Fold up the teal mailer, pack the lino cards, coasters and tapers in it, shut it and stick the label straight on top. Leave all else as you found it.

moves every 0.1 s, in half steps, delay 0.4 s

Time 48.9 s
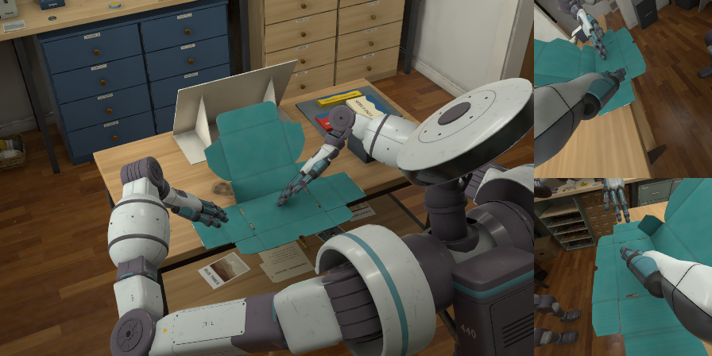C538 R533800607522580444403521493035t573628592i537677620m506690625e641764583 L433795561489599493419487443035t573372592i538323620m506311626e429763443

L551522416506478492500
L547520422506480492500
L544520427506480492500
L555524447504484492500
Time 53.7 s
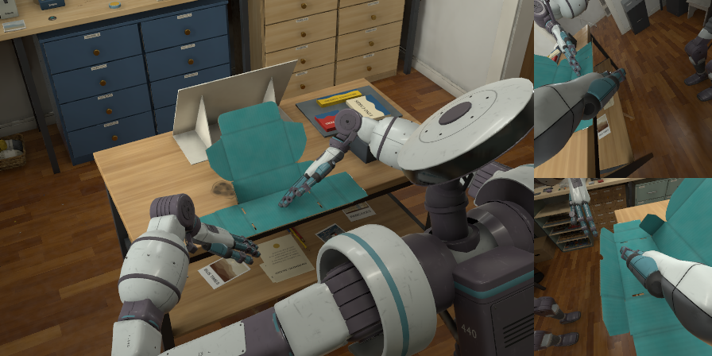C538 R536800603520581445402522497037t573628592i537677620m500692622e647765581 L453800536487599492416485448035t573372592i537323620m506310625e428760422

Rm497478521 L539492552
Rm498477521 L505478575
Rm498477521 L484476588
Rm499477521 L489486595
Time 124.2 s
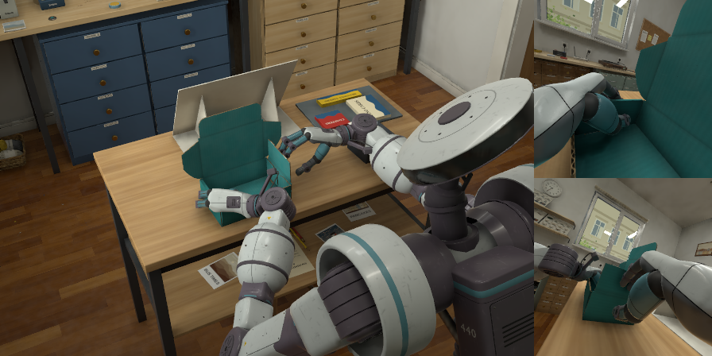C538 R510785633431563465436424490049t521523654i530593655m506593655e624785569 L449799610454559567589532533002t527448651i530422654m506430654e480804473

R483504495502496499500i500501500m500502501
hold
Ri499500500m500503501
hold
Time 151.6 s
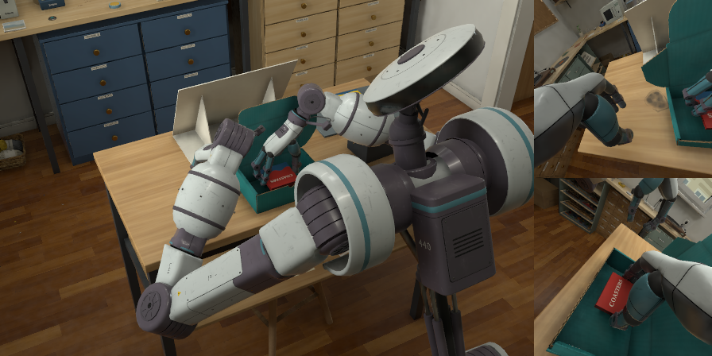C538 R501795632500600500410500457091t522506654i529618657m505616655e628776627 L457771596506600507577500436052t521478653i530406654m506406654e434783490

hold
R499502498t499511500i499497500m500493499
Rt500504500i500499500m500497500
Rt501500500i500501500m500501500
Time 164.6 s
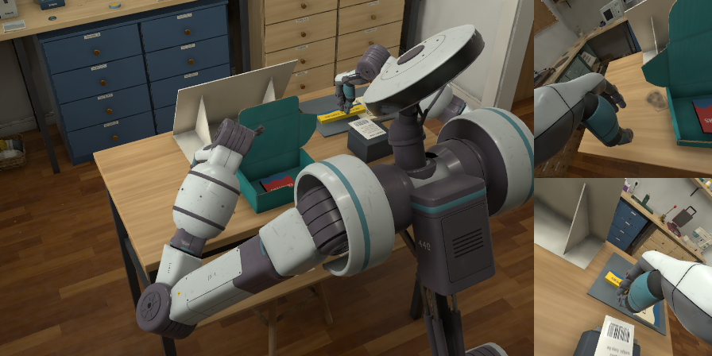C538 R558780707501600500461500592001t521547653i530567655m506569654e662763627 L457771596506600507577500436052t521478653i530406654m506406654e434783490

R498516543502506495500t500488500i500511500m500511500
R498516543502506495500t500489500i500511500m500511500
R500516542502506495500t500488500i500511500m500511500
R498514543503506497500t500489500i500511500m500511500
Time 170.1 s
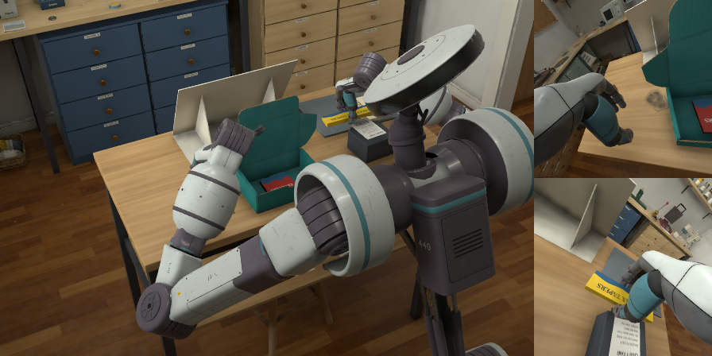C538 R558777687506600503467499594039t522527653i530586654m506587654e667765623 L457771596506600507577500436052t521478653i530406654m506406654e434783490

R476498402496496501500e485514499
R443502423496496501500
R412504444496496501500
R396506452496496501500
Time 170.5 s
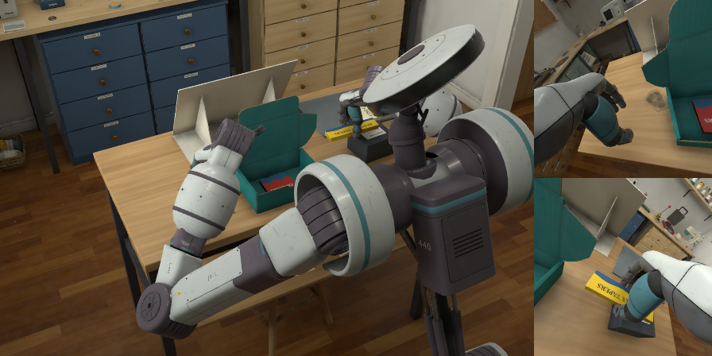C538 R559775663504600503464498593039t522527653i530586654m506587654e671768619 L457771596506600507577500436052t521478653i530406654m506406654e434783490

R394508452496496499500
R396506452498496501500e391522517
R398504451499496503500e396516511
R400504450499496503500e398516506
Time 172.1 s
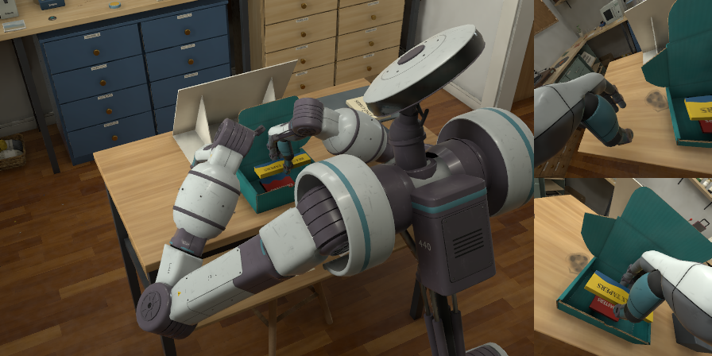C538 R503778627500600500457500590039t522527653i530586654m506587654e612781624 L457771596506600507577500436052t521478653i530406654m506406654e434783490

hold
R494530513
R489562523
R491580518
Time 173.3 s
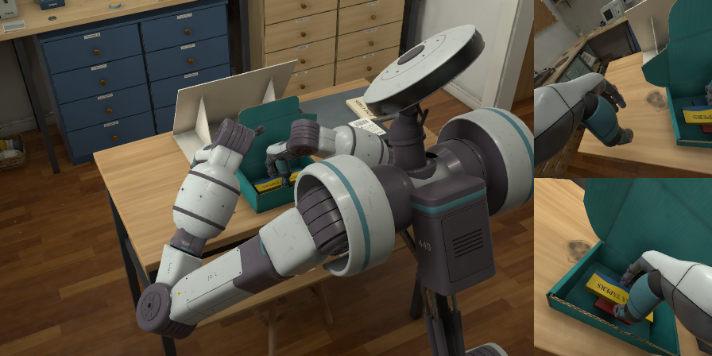C538 R501798630500600500457500590039t522527653i530586654m506587654e619787619 L457771596506600507577500436052t521478653i530406654m506406654e434783490

Rt500506499i500496499m500498499
Rt500499500i500501500m500501500
hold
Ri500501500m500501500
Rt500499500i500501500m500501500
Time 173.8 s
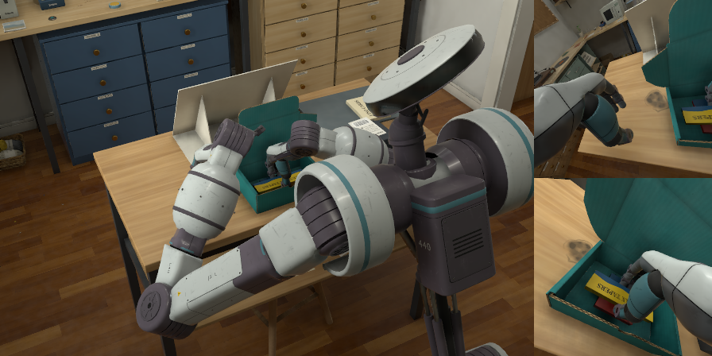C538 R501798630500600500457500590040t521526653i530586655m506587654e619787619 L457771596506600507577500436052t521478653i530406654m506406654e434783490

Rt500498500i500503500m500503500
Rt500494500i500509500m500508500
Rt500491500i499512500m500509500
Rt500491500i499512500m500507500
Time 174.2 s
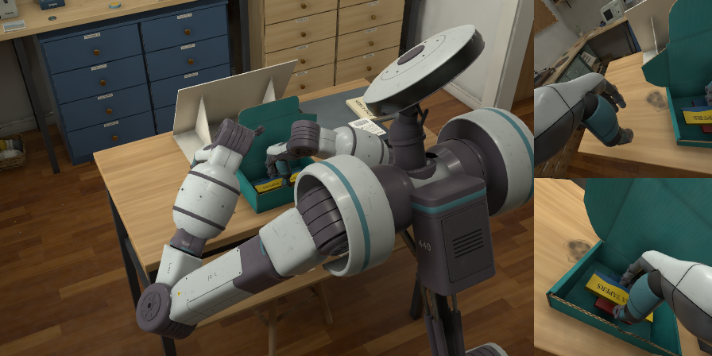C538 R501798630500600500457500590043t521525653i530588654m506589655e619787619 L457771596506600507577500436052t521478653i530406654m506406654e434783490

Rt500497500i499508500m500505500
Rt500501500i500505500
Rt500503500i500502500
Ri501500500
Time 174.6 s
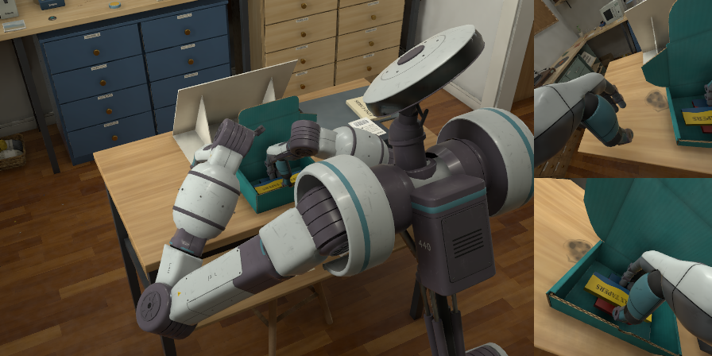C538 R501798630500600500457500590058t521518653i530597654m506596654e619787619 L457771596506600507577500436052t521478653i530406654m506406654e434783490

Ri500498500
hold
R500494500i500497500
R498462501i500497500m499502500
R500428500i500497500
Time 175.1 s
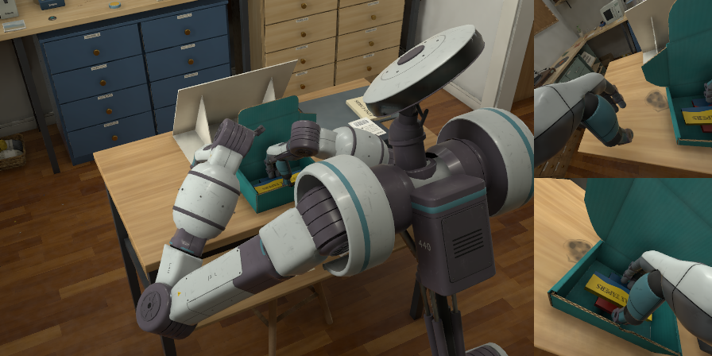C538 R501798630500600500457500590062t521518653i530602654m506598654e619787619 L457771596506600507577500436052t521478653i530406654m506406654e434783490

R504412488e473468525
R509418478m500500501e474470522
R507448483m501498500e479484514
Re491496505
R500500500
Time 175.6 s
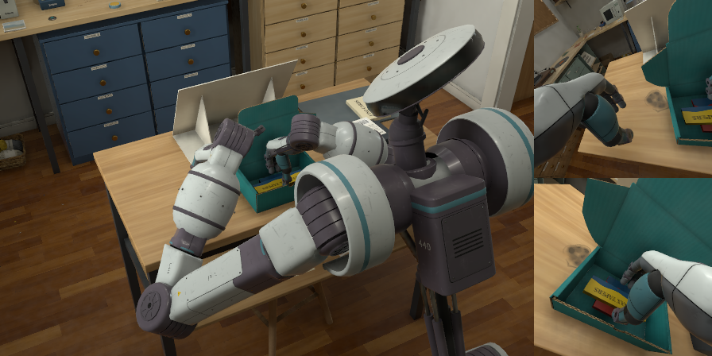C538 R501788630500600500457500590061t521518653i530599654m505600654e615783622 L457771596506600507577500436052t521478653i530406654m506406654e434783490

R501498502
R507500502t500498500i500502500m500502500
R544494510t500494500i500505500m500505500
R583490518t500491500i500509500m500509500
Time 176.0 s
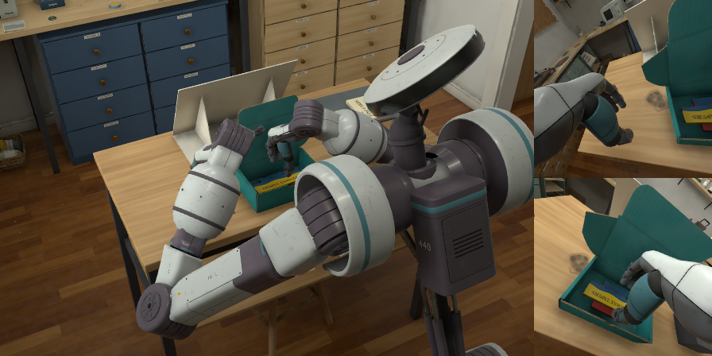C538 R502779627500600500457500590060t521518653i530598654m506598654e613781623 L457771596506600507577500436052t521478653i530406654m506406654e434783490

R603488523t500489500i500510500m500510500
R606488524t500489500i500511500m500511500e608488500
R603488527t500488500i500511500m500511500e611482497
R598490531t500488500i500511500m500511500e609480491
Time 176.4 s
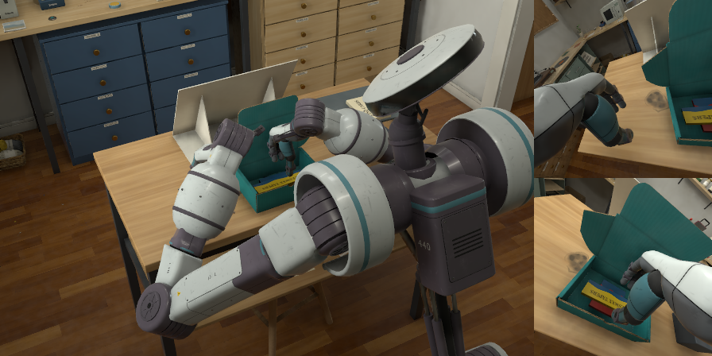C538 R508778629500600500457500590066t521515653i530601654m506601654e621781624 L456771596506600507577500436052t521478653i530406654m506406654e434783490

R592494546t500489500i500511500m500511500e606478488
R586498559500502500500t500490499m500511500e603474485
R586500565500504500500t500490498i500508499m500511499e600470482
R583500568t500490496i500510496m500511497e595466479
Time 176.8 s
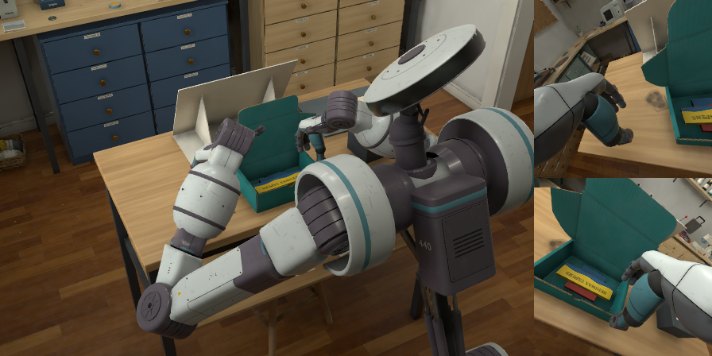C538 R530776635500600500457500590094t521501653i530616655m506615655e645778623 L457771596506600507577500436052t521478653i530406654m506406654e434783490

R573502574500502500500t500489494i500512494m500511495e580468480
R559504583500502500500t500488493i500513493m500511494e563470486
R545508592t499489493i500512492m500511493e542474492
R535508600500502500500t499489494i500511492m500511492e525478498
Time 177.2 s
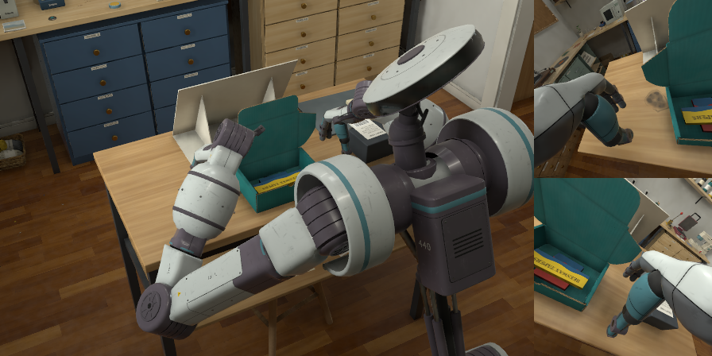C538 R549775647500600500458500591119t521487652i530628654m506629654e666772619 L457771596506600507577500436052t521478653i530406654m506406654e434783490

R531508601t498492496i500508494m500508494
R531510601t501495497
R532508603503502501500
R531508601503504501500
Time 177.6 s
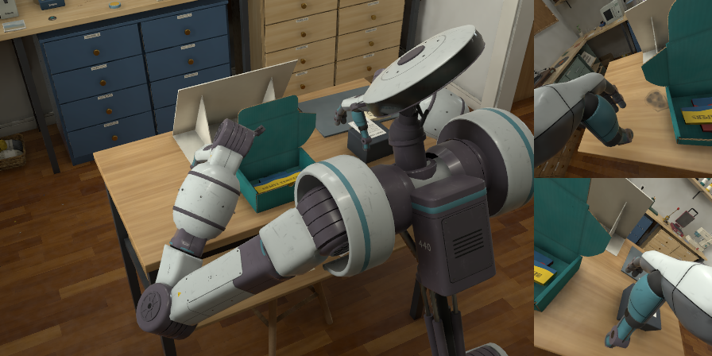C538 R561776665500600499459501591119t521474644i530642645m506643646e676766617 L457771596506600507577500436052t521478653i530406654m506406654e434783490

R531510601
R530510602
R530508604
R530508602502502499500
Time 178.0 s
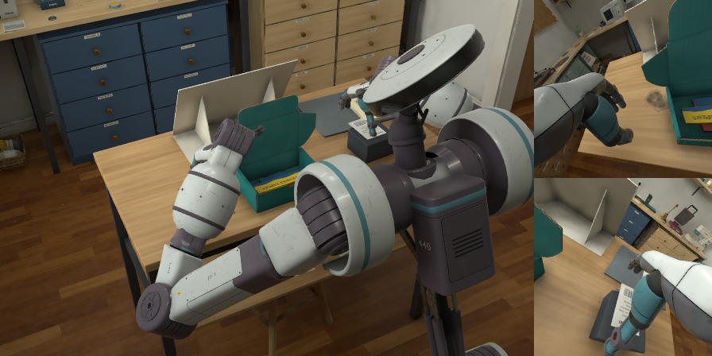C538 R567778687500600499459501591119t521468641i530649641m506649642e677763619 L457771596506600507577500436052t521478653i530406654m506406654e434783490

R530508602
R530510602503502501500
R531510601e473484525
R528514598504502501500
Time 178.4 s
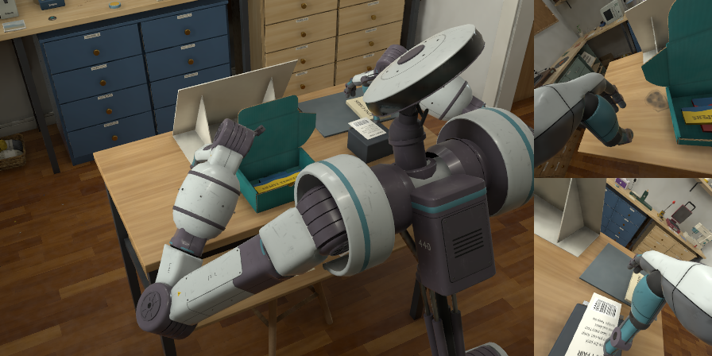C538 R574780709500600499460501592119t522468641i530649641m506649642e673761623 L457771596506600507577500436052t521478653i530406654m506406654e434783490

R523532579504502499500
R514550552
R505538526
R501516508
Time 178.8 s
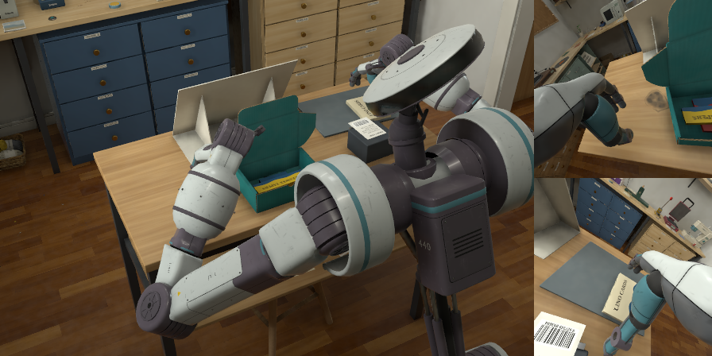C538 R581782731500600498461501592119t522468641i530649641m506649642e666758628 L457771596506600507577500436052t521478653i530406654m506406654e434783490

hold
hold
hold
hold
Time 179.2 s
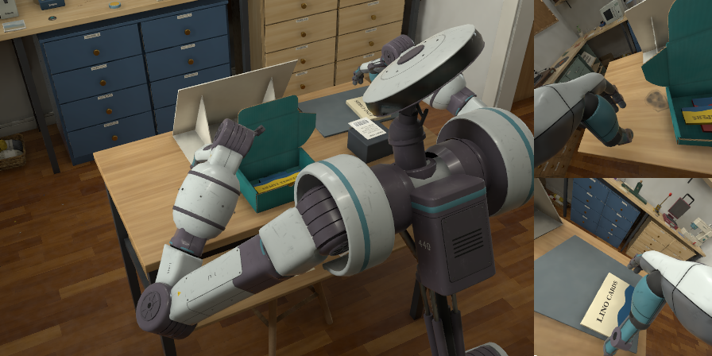C538 R583789741500600499462501592119t522468641i530649641m506649642e663759629 L457771596506600507577500436052t521478653i530406654m506406654e434783490

R500524500
R499548498
R499564498
R500558500
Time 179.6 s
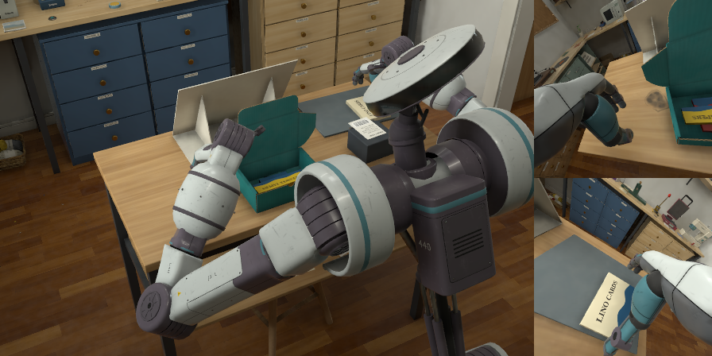C538 R583789741500600500462500592119t522468641i530649641m506649642e663759629 L457771596506600507577500436052t521478653i530406654m506406654e434783490

R499536498
R499510498
hold
hold
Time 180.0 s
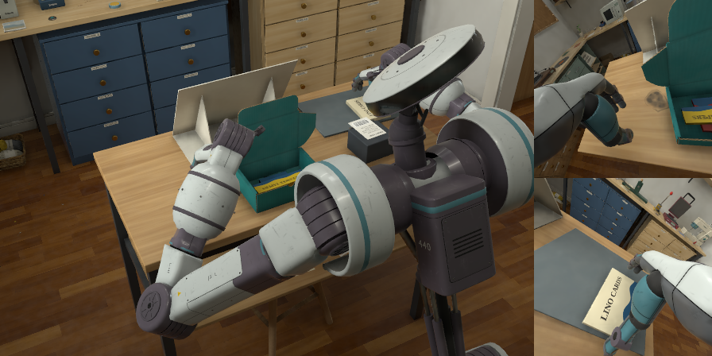C538 R583799740500600500462501592119t522468641i530649641m506649642e662764626 L457771596506600507577500436052t521478653i530406654m506406654e434783490

Rt500502501i500498502m500498502
Rt500505503i500495504m500495504
Ri500494504m500495504
Ri500494504m500494504
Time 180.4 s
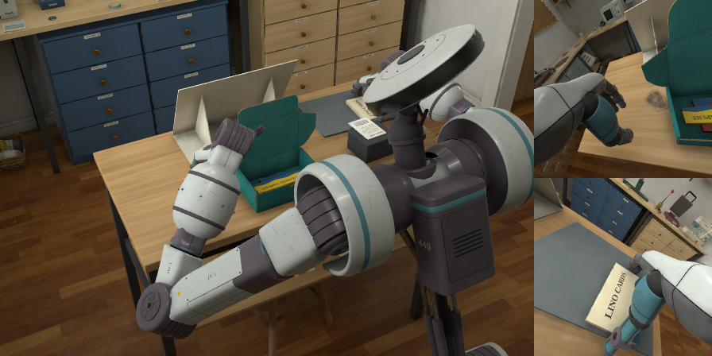C538 R583802740500600500462500592119t522468641i530649641m506649642e662764626 L457771596506600507577500436052t521478653i530406654m506406654e434783490

R500500500i500495504m500495504
Ri500501500m500495504
Rt500501501i500501499m500495504
Rt500504501i500494502m500497500
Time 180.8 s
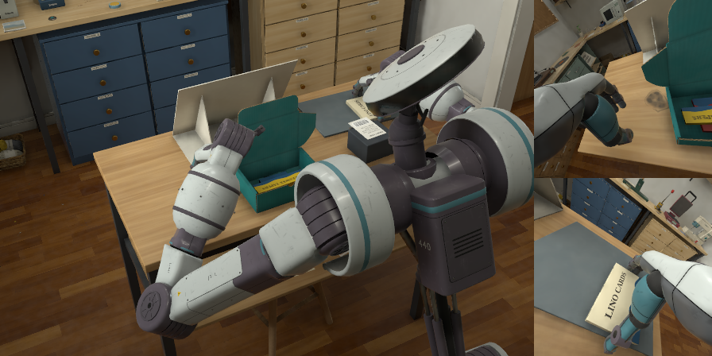C538 R583802740500600500462500592119t521472643i530644644m506645646e662764626 L457771596506600507577500436052t521478653i530406654m506406654e434783490

Rt500512504i500487505m500495500
Rt500519506i500484506m500492500
hold
Rt500520506i500484506m500491502
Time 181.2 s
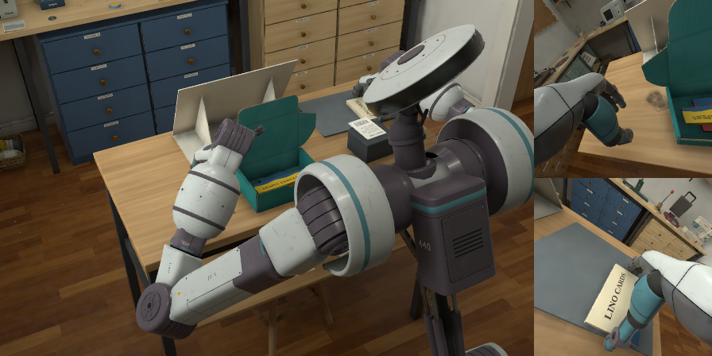C538 R583802740500600500462500592119t522473644i530643645m506641650e663764626 L457771596506600507577500436052t521478653i530406654m506406654e434783490

hold
Rt500520506
hold
R500496500
R500458500
R498416501
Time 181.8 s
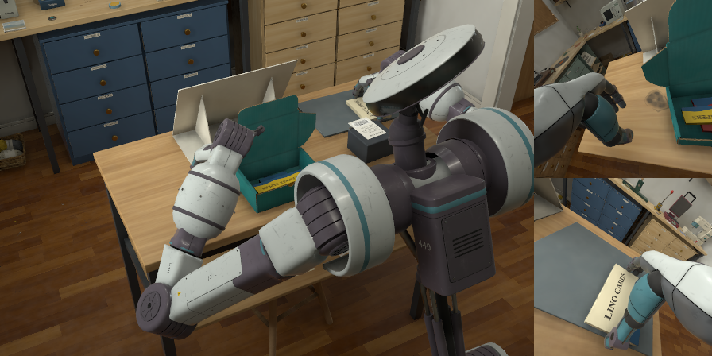C538 R583802740500600500462500592119t522475645i530640647m506640649e663764626 L457771596506600507577500436052t521478653i530406654m506406654e434783490

R492396494500498500500e504460522
R479410484500494500500
R453442463500484500500
R429472444500476500500
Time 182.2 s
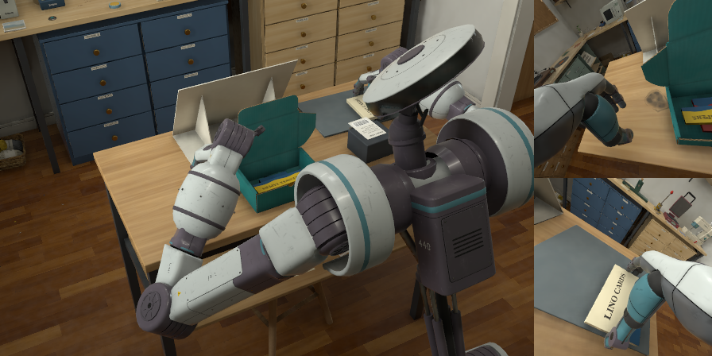C538 R583794740500600500462500592119t522475645i530640648m506640649e663762627 L457771596506600507577500436052t521478653i530406654m506406654e434783490

R415488434497472499500
R415488434498470501500
R415486432498470501500
R415488432498470501500
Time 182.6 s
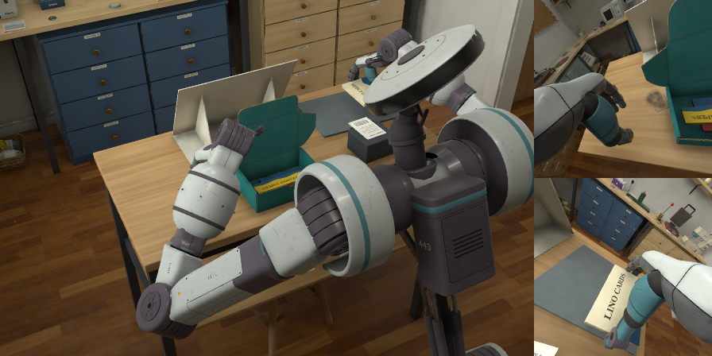C538 R574780733500600501452499588119t522475645i530640648m506640649e662758630 L457771596506600507577500436052t521478653i530406654m506406654e434783490

R413486433498470501500e471502508
R417488434500472500500
R437488429500472500500
R459494421498470501500
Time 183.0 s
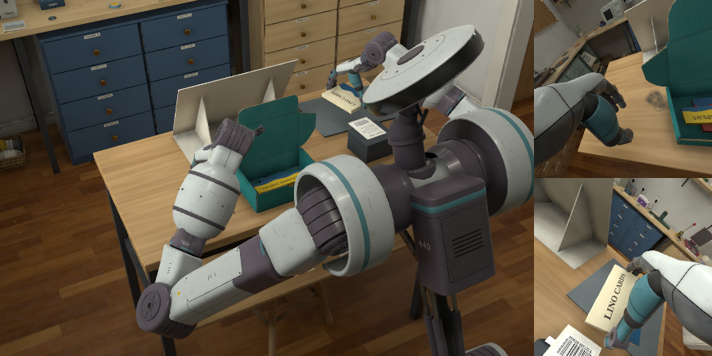C538 R556778718500600500434500576119t522475645i530640648m506640649e657760631 L457771596506600507577500436052t521478653i530406654m506406654e434783490

R499494413499470503500
R533498406498472501500
R551498404498472501500
R550500402496470501500
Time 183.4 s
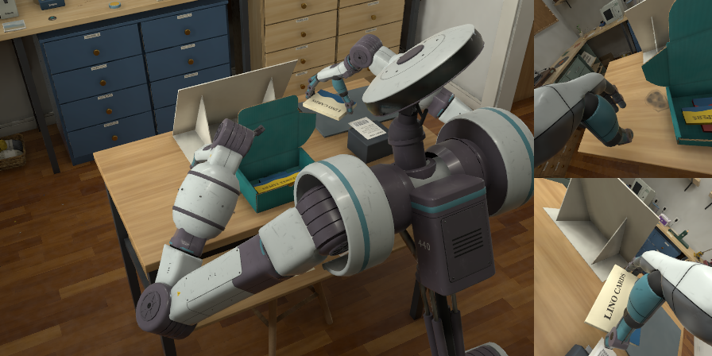C538 R543776703501600501420500560119t522475645i530640648m506640649e654761631 L457771596506600507577500436052t521478653i530406654m506406654e434783490

R549500404496470501500
R548500402496472499500
R548500402497472499500
R541500405497470499500
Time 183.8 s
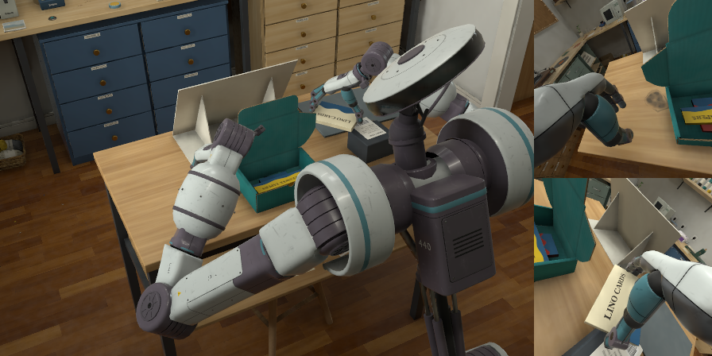C538 R551775683500600501409499541119t522475645i530640648m506640649e669762624 L457771596506600507577500436052t521478653i530406654m506406654e434783490

R498502422496470499500
R450506441496472499500
R414508454497472499500
R401508461497472499500
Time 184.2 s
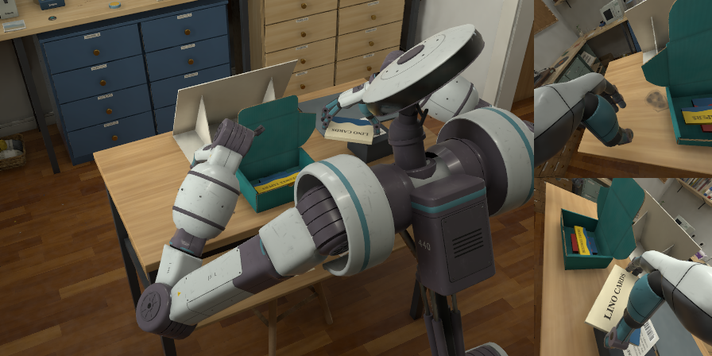C538 R560775662500600502402500521119t522475645i530640648m506640649e684760616 L457771596506600507577500436052t521478653i530406654m506406654e434783490

R399506459498470501500i499485505m500490502
R401506459498470501500
R403506458501472502500
R401506459501472502500
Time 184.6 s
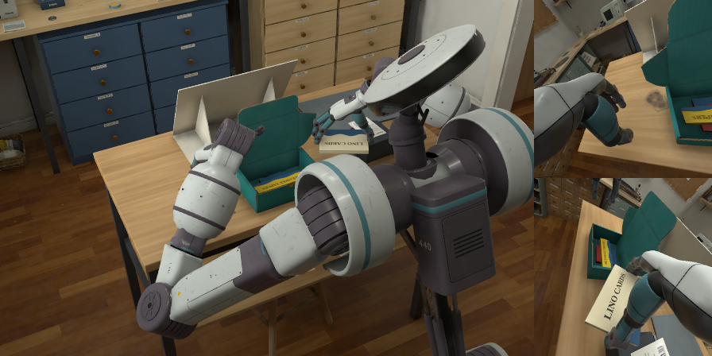C538 R545777651500600500400500500119t522475645i530640648m506640649e670765622 L457771596506600507577500436052t521478653i530406654m506406654e434783490

R401506459500472500500
R398506457500472500500
R400508457501472502500
R408506460501474502500
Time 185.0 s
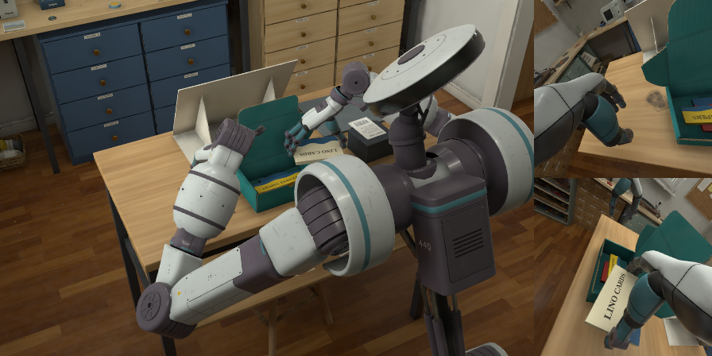C538 R524778642500600500402500478119t522475645i530640648m506640649e649770627 L457771596505600507577500436052t521478653i530406654m506406654e434783490

R443502476500484500500
R480500490500494500500
hold
R504498501499500503500
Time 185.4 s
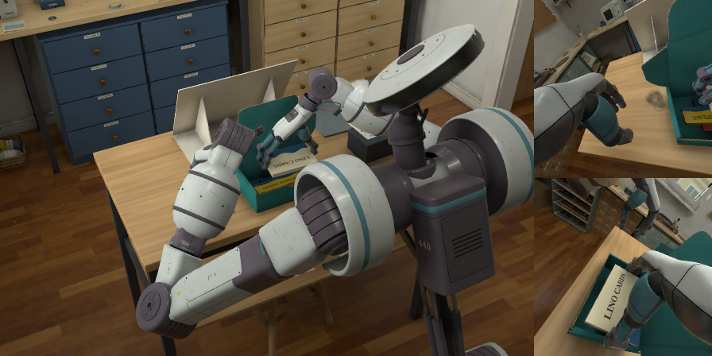C538 R503780633500600500409500458119t522475645i530640648m506640649e626771631 L457771596506600507577500436052t521478653i530406654m506406654e434783490

hold
hold
R499524503
R499548503
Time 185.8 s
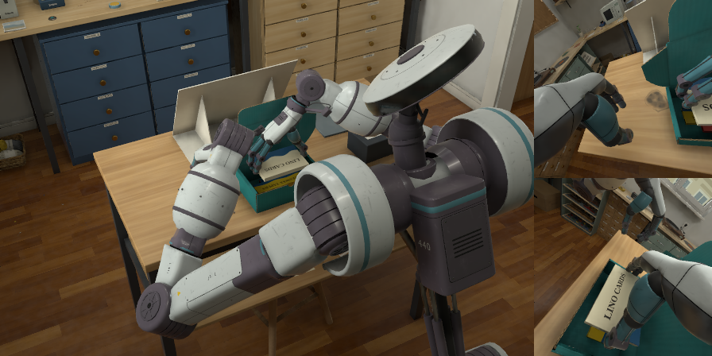C538 R501780631500600500410500456119t522475645i530640648m506640649e623771631 L457771596506600507577500436052t521478653i530406654m506406654e434783490

R501562502
R503556501
R500546500
R499532498
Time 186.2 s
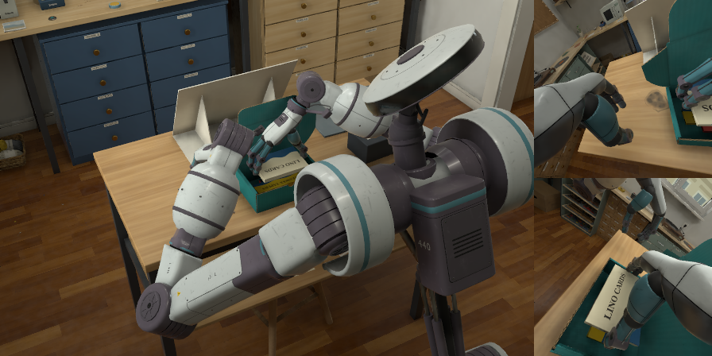C538 R501785632500600499410500456119t522475645i530640648m506640649e624773629 L457771596506600507577500436052t521478653i530406654m506406654e434783490

R500516500
hold
hold
Rt498520506m501490502
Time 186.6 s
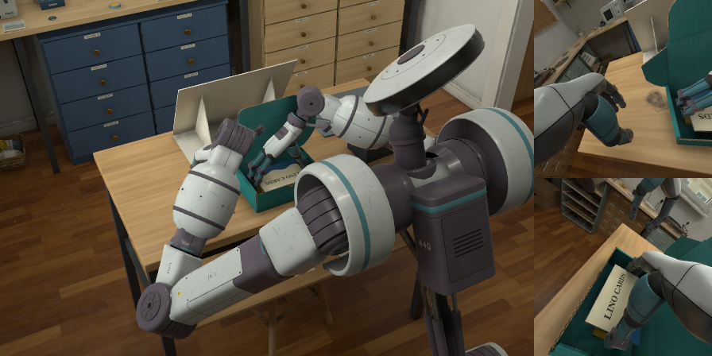C538 R501795632500600499410500456119t522475645i530640648m506640649e626777626 L457771596506600507577500436052t521478653i530406654m506406654e434783490

Rt499516506i500489504m501493502
Rt500505502i500496502m500498501
Rt501500500i500501500m500501500
Rt499500499i500501499m500501499
Rt500499499i500500499
Rt502499499i500500499m500501498
Rt505496498i500503498m500503497
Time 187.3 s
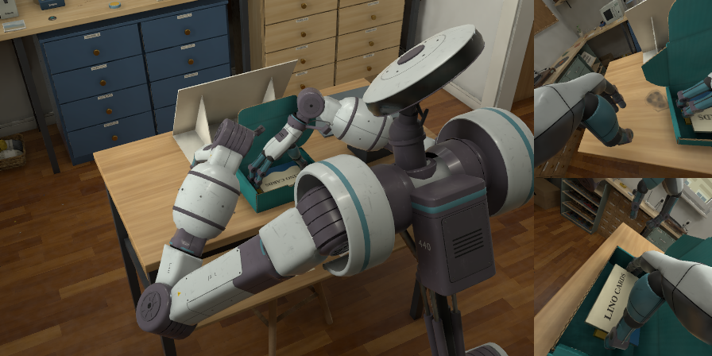C538 R501795632500600499410500456119t522474645i530641647m506641649e626777626 L457771596506600507577500436052t521478653i530406654m506406654e434783490

Rt502495497i500504497m500504496
Rt497497498m500503498
Rt496500499m500502498
hold
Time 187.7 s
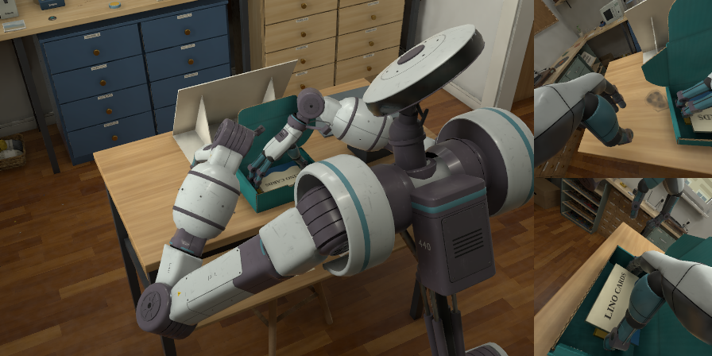C538 R501796632500600500410500456119t524472644i530643646m506643647e626777626 L457771596506600507577500436052t521478653i530406654m506406654e434783490

Rm500501500
hold
hold
R500494500
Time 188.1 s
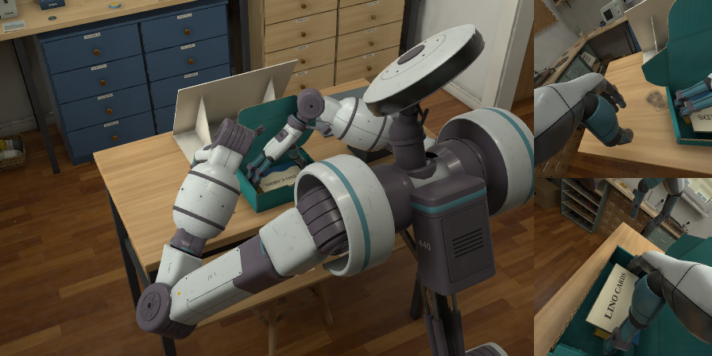C538 R501796632500600500410500456119t522470642i530646643m506647644e626777626 L457771596506600507577500436052t521478653i530406654m506406654e434783490

R500466500
R501434497e493470524
R506420487
R511430477
R509458482
R504486492
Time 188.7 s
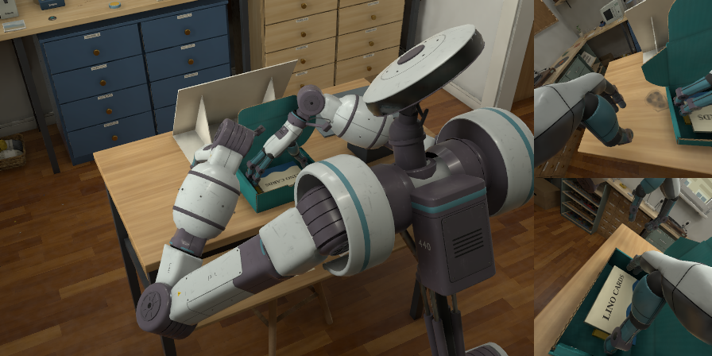C538 R501789632500600500410500456119t522470642i530646643m506647644e626774628 L457771596506600507577500436052t521478653i530406654m506406654e434783490

hold
hold
R508492506501494504500t500502502i500497502m500497502 L500494506503514503500e478474480
R516484509505490507500t500505504i500494504m500494504 L501490510506530506500e460452459
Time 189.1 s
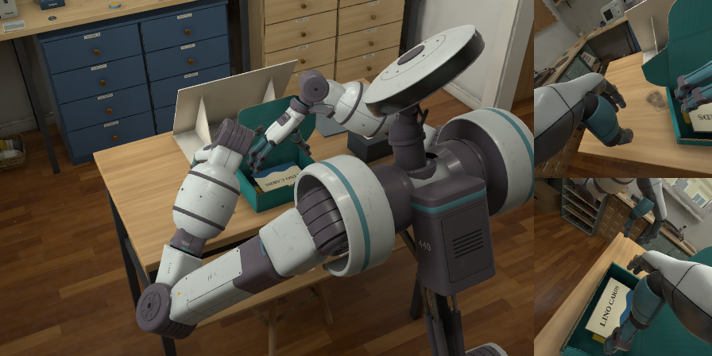C538 R503779628500600500410500456119t521470642i530646643m506647644e625771631 L457771596506600507577500436052t521478653i530406654m506406654e434783490

R519480510505488509500t500508506i500491506m500491506 L500486511506536506500e465454455
R518484509503488508500t500510506i500490507m500489507 L500488511508536506500e480472460
R519484510503488508500i500489507m500489506 L500486513508536506500
R519486512503486508500t500506503i500488505m500488504 L500488513508538506500
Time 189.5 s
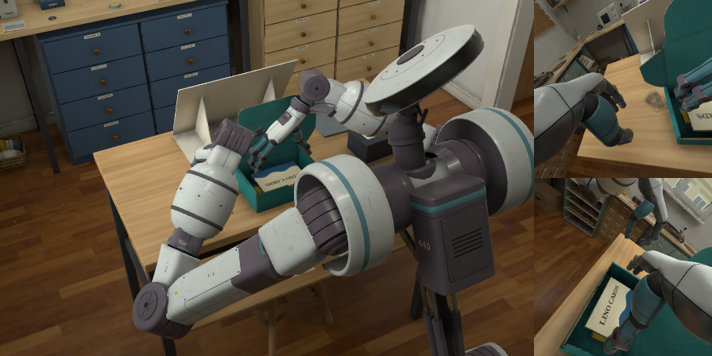C538 R504777630497600501412498452119t521472644i530644645m506644646e627770631 L457770597504600508570503429052t521478653i530406654m506406654e430778486

R520480514503488508500t500506503i500488503m500489502 L500488513508538506500
R519482510503488508500t500508503i500489501m500489500 L500490513508536506500
R518484509503488508500t500510503i500492501m500489500 L500488513508536506500
R519484512503488508500t500511502i500492500m500489500 L500486513508536506500
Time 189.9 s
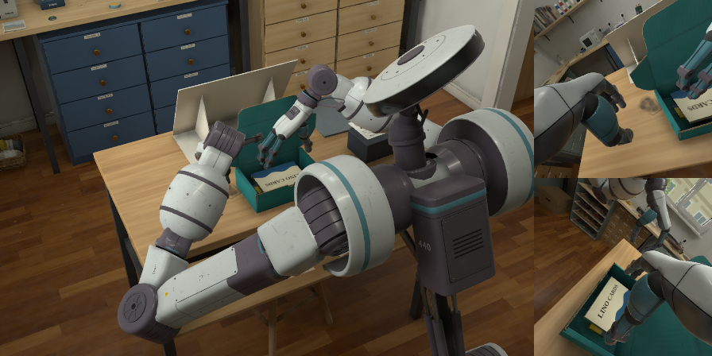C538 R508774632491600503417494444119t521482650i530631653m506631654e631770631 L457767600501599512549510413052t521478653i530406654m506406654e426773479

R519484512503488508500i500491500m500489500 L498488513508536506500
R519484512503486508500t500507500i500490500m500489500 L498488511508536506500
R519482510503486508500t500507500i500490500m500489500 L500488511508536506500
R519482510505488507500t500509500i500489500m500489500 L498488513508536506500
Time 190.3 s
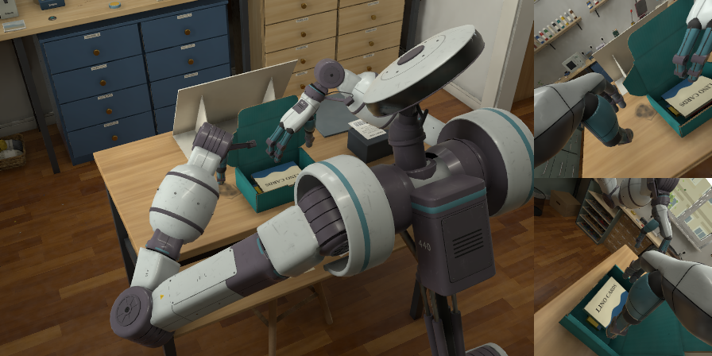C538 R511770634484599504423491437104t521493653i530618655m506616654e634769631 L457765603500599517523516404052t521478653i530406654m506406654e424769474

R519484512505488507500t500510500i500489500m500489500 L498488513508538506500
R519484512503488508500t500510500i500490500m500495500 L498488513506536506500
R519484512503488508500t500510500i500495500m500495500 L500488513506536506500
R519484510503488508500t500510500i500496500 L500488513508536506500
